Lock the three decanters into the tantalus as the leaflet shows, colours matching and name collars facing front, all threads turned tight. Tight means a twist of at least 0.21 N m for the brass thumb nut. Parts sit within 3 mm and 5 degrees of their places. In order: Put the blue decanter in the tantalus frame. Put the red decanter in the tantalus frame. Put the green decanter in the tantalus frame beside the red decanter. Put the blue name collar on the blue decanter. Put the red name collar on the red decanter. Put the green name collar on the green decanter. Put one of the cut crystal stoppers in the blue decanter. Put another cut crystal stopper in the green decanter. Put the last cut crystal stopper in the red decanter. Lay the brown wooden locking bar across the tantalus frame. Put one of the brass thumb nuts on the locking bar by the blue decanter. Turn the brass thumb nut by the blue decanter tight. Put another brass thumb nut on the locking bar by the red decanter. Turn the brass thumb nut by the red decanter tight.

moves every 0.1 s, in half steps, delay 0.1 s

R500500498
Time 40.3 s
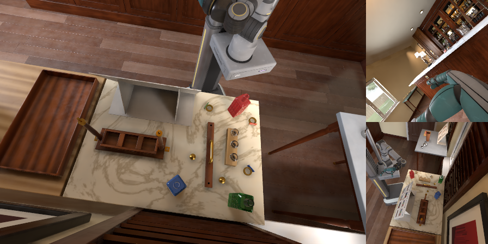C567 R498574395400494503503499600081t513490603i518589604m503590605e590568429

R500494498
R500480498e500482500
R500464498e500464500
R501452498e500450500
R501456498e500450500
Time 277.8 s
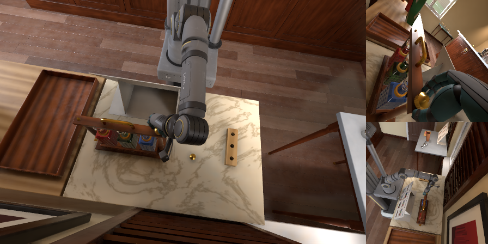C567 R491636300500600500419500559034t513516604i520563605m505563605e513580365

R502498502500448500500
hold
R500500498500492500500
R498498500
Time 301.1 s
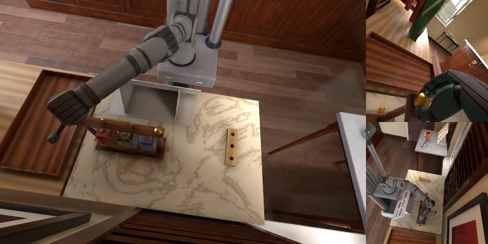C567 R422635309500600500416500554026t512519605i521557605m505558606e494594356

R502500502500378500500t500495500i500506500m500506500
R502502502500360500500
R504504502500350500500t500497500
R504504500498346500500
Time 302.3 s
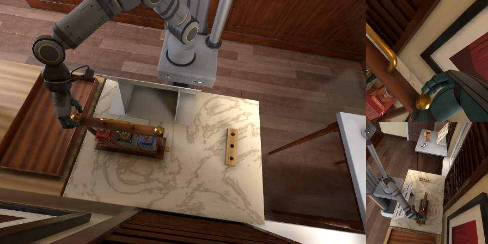C567 R423635309500600502510503401035t513515605i521563605m505564606e475577384

R496496502494382496500
R498498504496420496500
hold
hold
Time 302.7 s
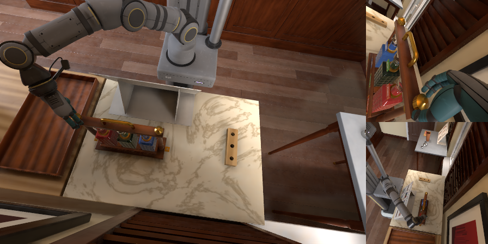C567 R422635309500600500558500419035t513515605i521563605m505564606e464593378

R500500504500494500500
hold
hold
R500500500500502500500t500503500i499498500m500497500
R500500500500504500500t500505500i499495500m500494500
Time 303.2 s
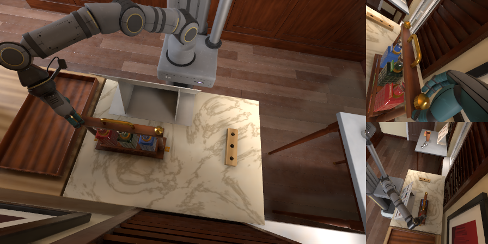C567 R422635309500600500560500420035t513516605i520563605m505563606e464594378

R500500500500506500500t500505500
R500498500500508500500t500505500i500495500m500494500
R500500500500508500500t500505500i500495500m500494500
R500498498500508500500t500499500i500495500m500494500
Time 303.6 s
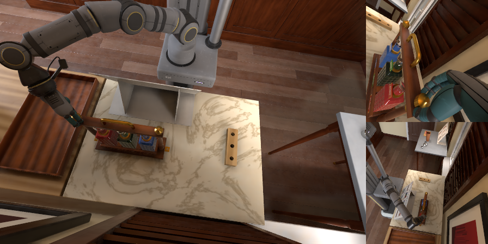C567 R422635309500600500557500418024t513520605i520557605m505556606e464592379

R500500500500508500500t500502500i500499500m500498499
R500500500500512500500t501508498i500498499m500497498
R498500500500532500500t501514496i499496498m500495497
R500498500500558500500t502516496i499494498m500493497
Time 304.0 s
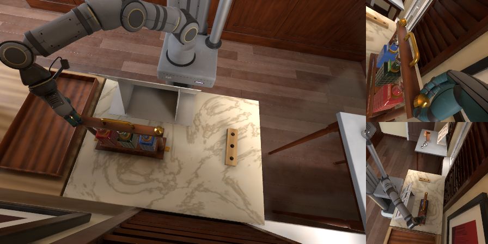C567 R422635309500600500552500414022t513521604i520556605m505555605e466589380

R500498498500592500500e574408532
R502498500502620500500
R502498500500638500500
R500498502500648502500
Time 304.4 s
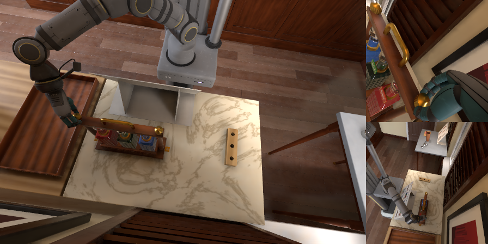C567 R422635309501600501499501400021t513521604i520555605m505555605e478575385

R500500502500650502500
R502500500500650502500
R502500500498648502500
R500498498498648504500
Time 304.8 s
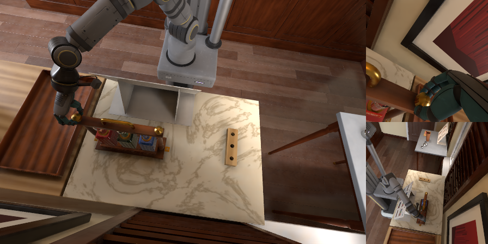C567 R422635309502600502435502424021t513523604i520556605m505556605e493570381

R500496498500650504500
R500496498502650506500t501512496i499492498m499491497
R500496498502652506500
R500496498502648506500
